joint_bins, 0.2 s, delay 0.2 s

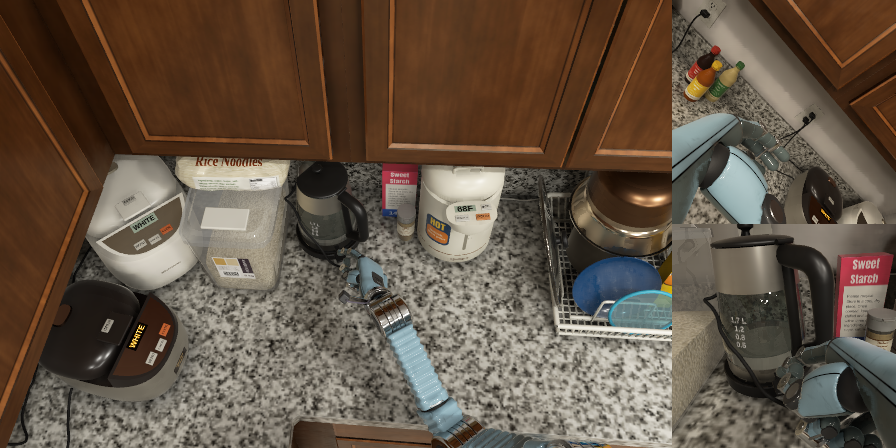R joints 28 16 56 96 -18 -69 59, 467 -652 77, 66 4 -75, -8 -99 -12, 0, tips 34 119 85, 32 166 127, 6 63 69, -10 58 63, -22 58 57. L joints 70 60 -26 122 -119 67 -41, 537 12 453, 13 -99 -11, -92 -16 35, 108, tips 16 -23 126, 25 -155 127, 7 -155 127, -11 -156 122, -28 -156 103. Torso joints 457. Camera 333 62 1377, 10 -55 -83, -99 -9 -6

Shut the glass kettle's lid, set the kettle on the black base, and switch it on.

127 127 129 123 128 135 130 0 128 128 128 128 128 128 128 128 128 128 128 128 128 128 128 128 128 128 128 128 128 128 255 128 128 128 128 128 128 128 128 128 128 128 128 128 128 128 128
